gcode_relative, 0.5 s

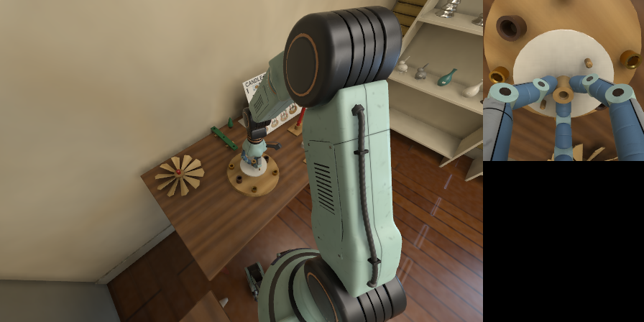R 441 -11 94, 0 -2 -100, -56 83 -1, 15, tips 0 -16 146, 13 8 146, -13 8 146. Base. Camera 40 186 725, 55 -19 -81, -33 -94 0

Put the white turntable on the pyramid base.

G91 G1 X1.2 Y-1.2 Z-22.9 A0.5 B-0.2 C-0.3 S1.0
